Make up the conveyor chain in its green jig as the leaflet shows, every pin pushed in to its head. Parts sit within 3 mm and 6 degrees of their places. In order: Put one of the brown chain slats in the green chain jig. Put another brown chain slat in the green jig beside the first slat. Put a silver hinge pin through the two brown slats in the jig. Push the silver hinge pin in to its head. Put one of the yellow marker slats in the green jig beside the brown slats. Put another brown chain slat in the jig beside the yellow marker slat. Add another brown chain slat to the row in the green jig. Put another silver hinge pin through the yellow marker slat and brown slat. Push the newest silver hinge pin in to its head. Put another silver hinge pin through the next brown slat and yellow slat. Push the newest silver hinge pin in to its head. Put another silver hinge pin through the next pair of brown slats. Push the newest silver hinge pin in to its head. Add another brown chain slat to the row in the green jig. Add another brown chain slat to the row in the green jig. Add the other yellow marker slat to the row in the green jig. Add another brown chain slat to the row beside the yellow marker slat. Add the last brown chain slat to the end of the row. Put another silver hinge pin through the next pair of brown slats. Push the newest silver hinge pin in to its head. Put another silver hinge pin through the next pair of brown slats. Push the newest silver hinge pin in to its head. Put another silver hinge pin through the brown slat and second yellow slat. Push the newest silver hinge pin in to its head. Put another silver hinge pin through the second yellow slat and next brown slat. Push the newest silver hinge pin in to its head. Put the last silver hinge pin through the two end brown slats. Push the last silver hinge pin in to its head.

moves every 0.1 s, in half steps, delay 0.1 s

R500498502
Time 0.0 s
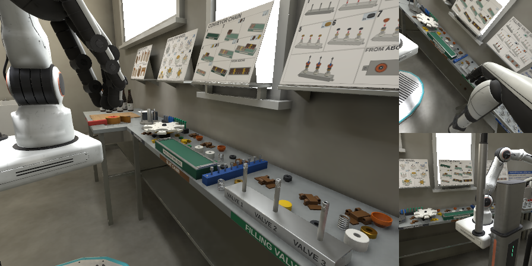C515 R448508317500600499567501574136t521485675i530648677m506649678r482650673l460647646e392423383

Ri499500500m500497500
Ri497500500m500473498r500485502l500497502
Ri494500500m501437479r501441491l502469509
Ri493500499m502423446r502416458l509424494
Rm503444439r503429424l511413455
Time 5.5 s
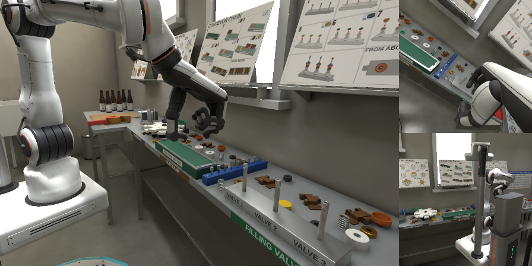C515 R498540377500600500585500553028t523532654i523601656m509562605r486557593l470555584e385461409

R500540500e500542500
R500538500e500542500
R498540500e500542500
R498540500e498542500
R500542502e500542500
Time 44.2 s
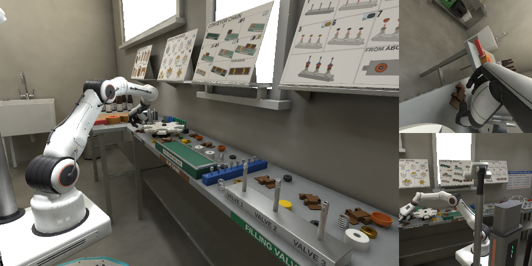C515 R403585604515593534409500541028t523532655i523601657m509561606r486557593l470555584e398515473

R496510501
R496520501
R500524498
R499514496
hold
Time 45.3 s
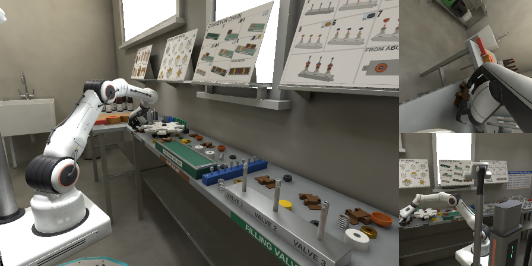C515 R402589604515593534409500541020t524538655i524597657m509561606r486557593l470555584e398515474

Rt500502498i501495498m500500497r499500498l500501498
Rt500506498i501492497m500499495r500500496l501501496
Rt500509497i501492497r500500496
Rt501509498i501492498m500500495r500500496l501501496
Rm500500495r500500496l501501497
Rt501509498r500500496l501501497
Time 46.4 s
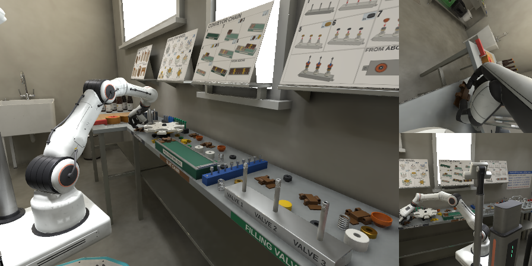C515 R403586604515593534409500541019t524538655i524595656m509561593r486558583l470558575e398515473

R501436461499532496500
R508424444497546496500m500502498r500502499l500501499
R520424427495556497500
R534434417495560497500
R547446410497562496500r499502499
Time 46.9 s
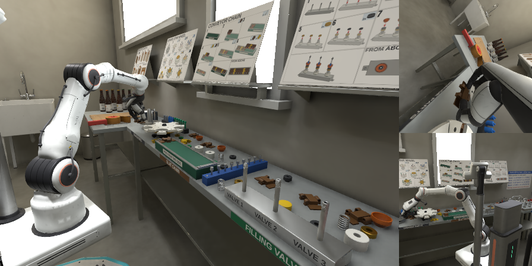C515 R406568590529593523431503573020t524538655i524595656m509564589r486560580l469560572e391501456

R554456405497562496500
R561466400495562497500
R569472396496562499500
R576478393496564499500
R580484392495566497500
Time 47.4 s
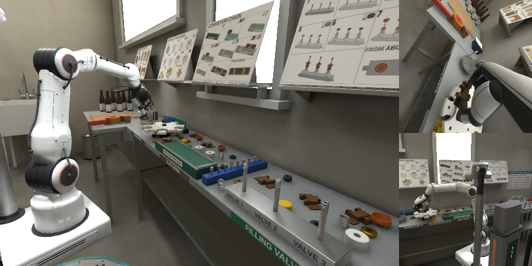C515 R423559563536593503483504598020t524538655i524595656m509564589r485561579l469560572e385491431

R580492392495564497500
R582498392495564497500
R586506389495564497500
R586512391496562499500
R587520393496562499500
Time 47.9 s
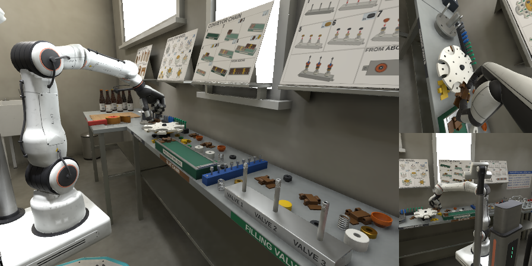C515 R444558533530594482540504591020t524538655i524595656m509564589r485561579l469560572e382489415

R583530398493558497500
R575538405493552497500
R565544419495546497500
R552546436495538497500
R540546450495528497500
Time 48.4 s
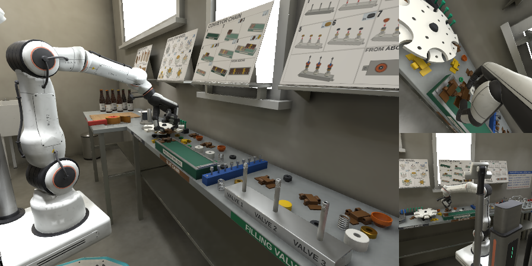C515 R463567508518594470578505562020t524538655i524595656m509564589r485561579l469560572e380488412

R525540467495518497500
R513532481496508499500
R505520491
R501508496
hold
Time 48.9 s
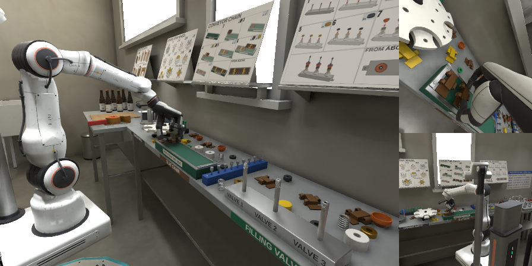C515 R468576502515593466585506553020t524538655i524595656m509564589r485561579l469560572e382489415

hold
hold
R500500500500502500500
hold
hold
hold
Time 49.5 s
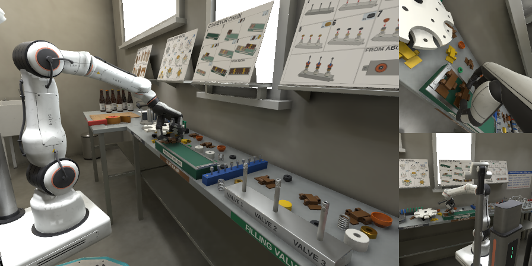C515 R468576502515593465585506552020t524538655i524595656m509564589r485561579l469560572e382489415

R498508500500500502500
R498514502
R500512502500500502500
R503504504
R500502502503500495500
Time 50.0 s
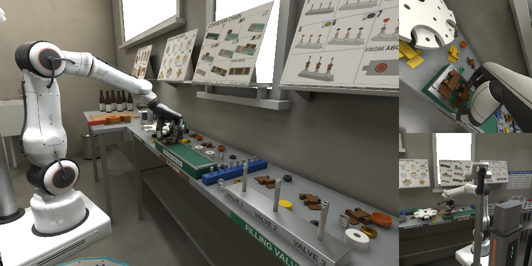C515 R468578502513593465585507552020t524538655i524595656m509564589r485561579l469560572e383489416

R498504500506500491500
R496502501505498491500
R496500503
R495500505
R495500507
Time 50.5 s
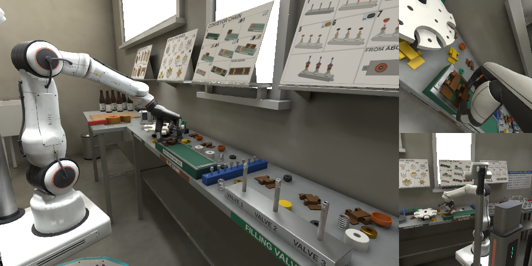C515 R467579503518593468585501553021t524537655i524595656m509564589r485561579l469560572e382489415

R494500509
R492500510
R494500509
R495500507
hold
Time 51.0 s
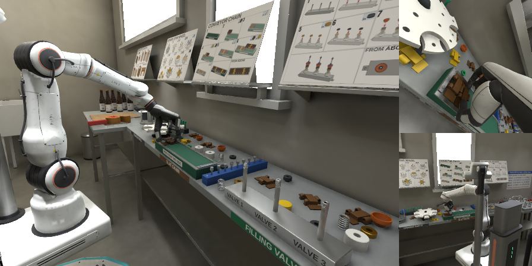C515 R465579506518593468585502553021t524537655i524595656m509564589r485561579l469560572e383489416

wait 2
Rt500505498i500496499
R500502498t500500501i500499500
Rt500499500i500501500
R500500498t500498500i500502500
Rt500498500i500502500
R502498498t500497500i500503500
R502494498t500497500i500503500
R500488498i500503500
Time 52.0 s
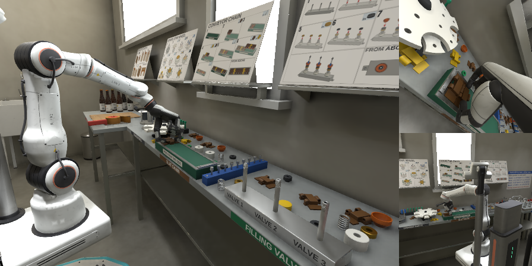C515 R465579506518593468585502553025t524535655i524598656m509564589r485561579l469560572e383489416

R500478498m500499506r500500504l500500503
R500474498m500498510r500499506l501497507
R500482498m500497511r501495507l501495507
Rm500500508r500497508l501497507
Rm500500506r500500505l500500504
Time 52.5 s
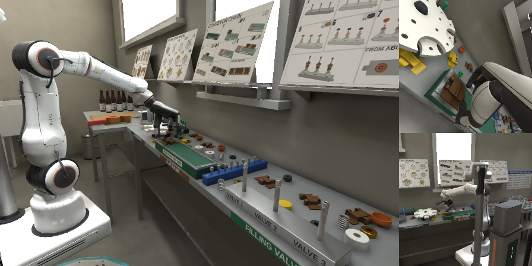C515 R465575506518593468585502553028t524532655i524601656m509561599r486559586l469557578e382489415

Rm500501504r500501505l501500502
R502498498t500505500i499498501m500500503r500499504l501499503
R508486490500504498500t501511500i501492501
R520474478499508496500t501512500i501489501
R537468459497512492500t500500499i500499499
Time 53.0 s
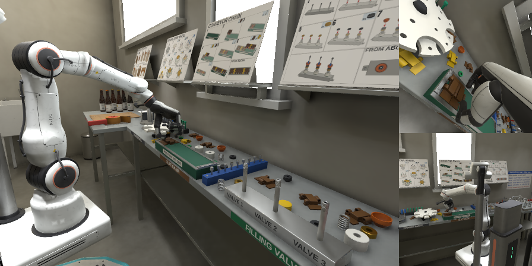C515 R466574505518593467585501552022t524537655i524598657m509562605r486557593l470555584e382489415

R553468442494518489500t500501498i500498498m500500498r500501498l501501499
R570474425489524486500t500498500i501496500m500501500r500501500l500501500
R582482414487528484500t500502501i500496501m500500501
R589492409485530484500t500503501i500496501m500500501r500500501l500500501
R589498409483530485500t500501500
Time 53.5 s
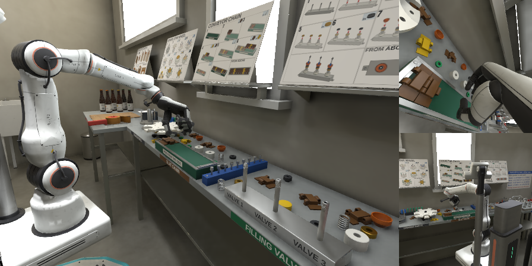C515 R482566489521589458593495535014t524541655i525590657m509562605r486558593l469556584e382489415

R590502411481532485500t501504498i501495498m500500497r500500498l501500498
R592506410479532487500t500502500i500498500m500501500r500499500l501500500
R594510412480532489500t500501500i500497499m500501500r500500499l501500500
R596514412482534493500i500501501m500500502r500500501l500500501
R598516413483536495500t500501500
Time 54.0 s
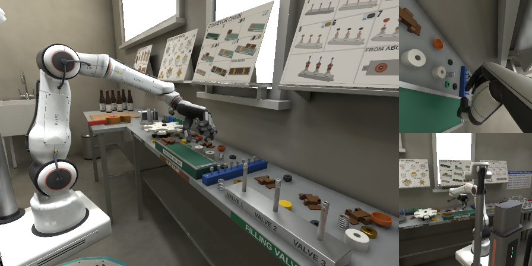C515 R506567464514579441599489508009t525545654i525588656m509562604r486557593l470556584e393490424

R599516417484538499500t500501500i500501500
R593516429486538500500
R583516441488536502500
R568514457492532503500
R554512470497528505500
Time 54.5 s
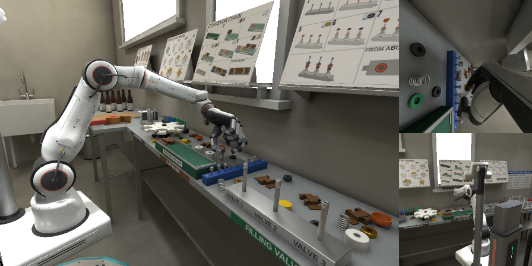C515 R530571443490572431596489474008t525545654i525588656m509562605r486557594l470556585e419501437

R533512480498518502500
R516512489500510500500
R506504497
hold
hold
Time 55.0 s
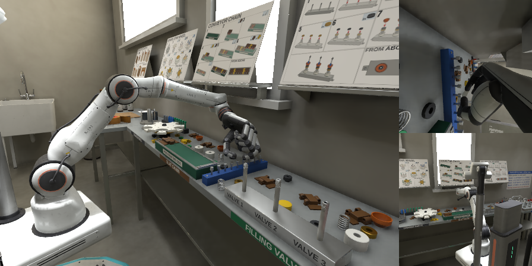C515 R538574438476571433591492459008t525545654i525588656m509562605r486557594l470556585e432511441

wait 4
R496498501
hold
hold
hold
R495502495
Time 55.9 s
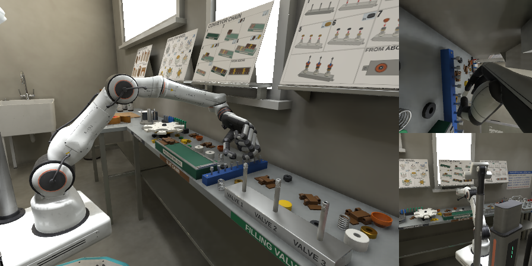C515 R538574438477571433591491459008t525545654i525588656m509562605r486557594l470556585e431510441

R492508491
R493520493
R497526496
R500520498
hold
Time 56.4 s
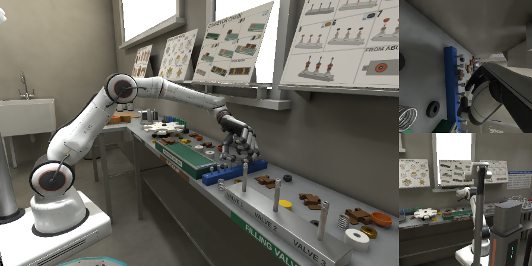C515 R537578437477571433591491459008t525545654i525588656m509562605r486557594l470556585e431510441

R498498498500500500500
hold
Rt500502500i500497500
Rt500505500i500495500
hold
Ri501495500
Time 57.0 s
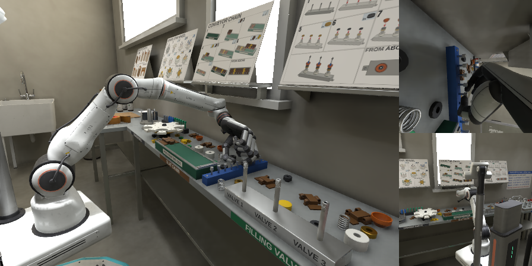C515 R537579437477571433591491459004t525548654i525585657m509562605r486557594l470556585e431510441

Rt500502500i501495500
Rt500502500i501495500
Rt499503500i500495500
Rt500501499i500498498m500500499r500500499
R498498500t501504497i501496496m500500496r500500496l501500496
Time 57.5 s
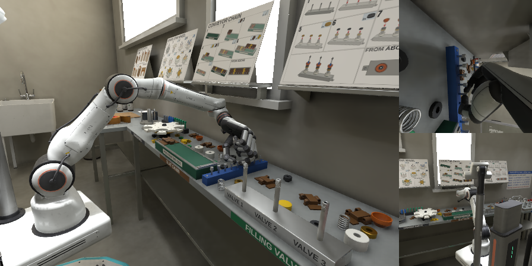C515 R537579437477571433591491459000t524551655i526580658m509562605r486557594l470556585e431510441

Rt501507496i501493495m500499495
Ri501494497m500500495r500500496l501501496
Ri501493498m500500495r500500496l501501496
Rm500500495r500500496
Rt501507497i501493497m500500496r500501496l501501497
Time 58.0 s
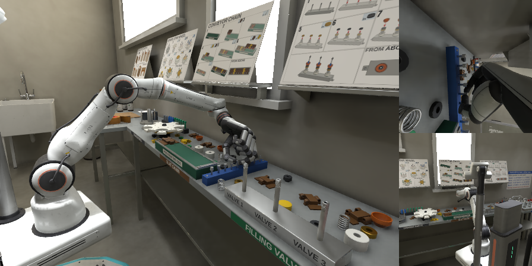C515 R537579437477571433591491459000t525552654i526579656m509562598r486557588l470557579e431510441

Rt501508497m500500496r500501496l500501497
R498496498m500500496r500501496l500501497
R498480498m500500496r499501496l500501497
R498462500
R494460503502498498500m500502498r499502498l500501498
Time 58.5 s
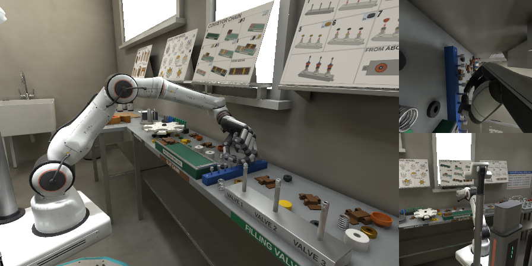C515 R537576437477571433591491459000t525552654i526579656m509562592r486558582l470558574e431510440

R487468508503494495500
R469474518506490489500
R448476530511486482500i502492496m500501499r500502498
R424476540520486476500
R407476549530490472500
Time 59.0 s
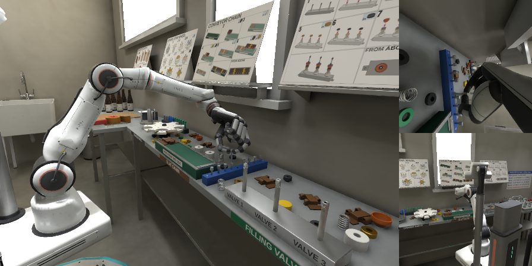C515 R529569443490577436593484467000t525552654i526579656m509564590r486560580l469559573e420502437

R393476552536500473500
R387480553541508477500
R384484553545514478500
R382486554547520479500
R383490551547524479500
